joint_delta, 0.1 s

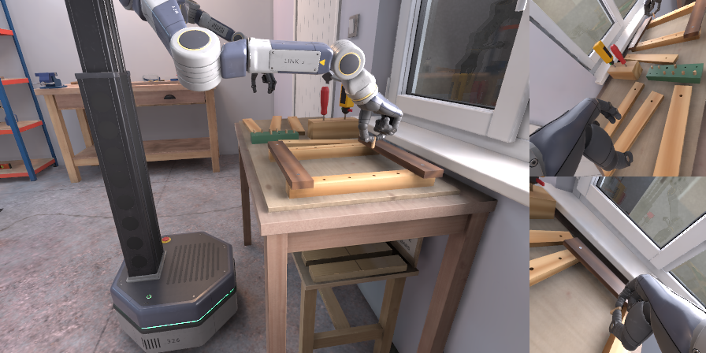R joints 55 58 -69 55 68 -49 -23, 631 -392 862, 6 2 -100, 98 21 6, 0, tips 18 36 106, 19 54 108, 6 45 63, -10 43 56, -22 42 51. L joints 77 98 -116 107 100 -26 -14, 439 284 938, 0 0 -100, -82 57 0, 60, tips 15 -9 125, 23 -84 126, 6 -84 125, -10 -40 66, -22 -39 59. Torso joints 613. Base. Camera 252 -1034 1065, 13 91 -39, 99 -15 -2

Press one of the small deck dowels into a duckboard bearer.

R460529539388533515443500t501508496i501494496m500499501r500499500l501499501 L500500500500500500500501t500500500i500500500m500500500r500500500l500500500 B500500500
